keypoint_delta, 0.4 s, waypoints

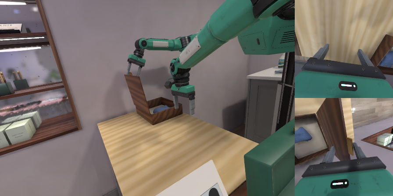R -114 92 910, -41 88 -21, -79 -47 -40, 61. L 142 263 608, 1 100 0, -48 0 88, 96. Base. Camera 434, -4 29 96, 99 14 0

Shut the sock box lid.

R584517543481496494487486496 L501499501500500499500500499 B500500500
